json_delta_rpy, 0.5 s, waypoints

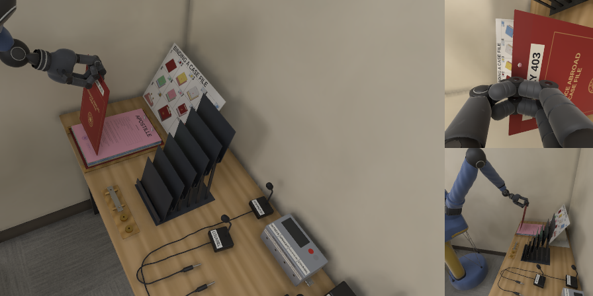R 654 -665 316, 46 -74 -49, -26 42 -87, 0, tips 0 3 161, 15 -26 119, -15 -26 118. Base. Camera -248 -946 1014, 67 -13 -73, -1 -98 18

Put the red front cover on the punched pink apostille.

{"arm": {"position": {"x": -0.9, "y": -0.6, "z": -9.9}, "rotation": {"roll": 0.9, "pitch": 0.6, "yaw": 0.0}, "thumb": {"thumb_x": 0.0, "thumb_y": 12.7, "thumb_z": -10.5}, "index": {"index_x": 0.0, "index_y": -1.8, "index_z": 0.9}, "middle": {"middle_x": 0.0, "middle_y": -1.9, "middle_z": 0.1}}}
